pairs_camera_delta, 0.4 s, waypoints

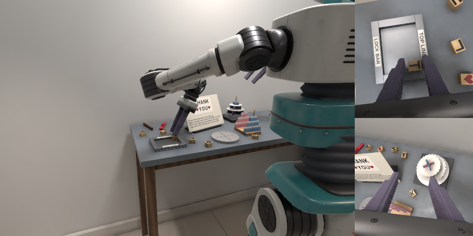R 426 -226 1121, -54 70 47, 79 24 56, 60. L -14 63 916, -42 90 12, -32 -27 91, 34. Base. Camera 1174, -1 -96 -29

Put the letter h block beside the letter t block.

R: position x=+0 y=+0 z=+0 | L: position x=+0 y=-59 z=-11 rotation rx=+13.5 ry=+11.8 rz=-2.0 grip=+36
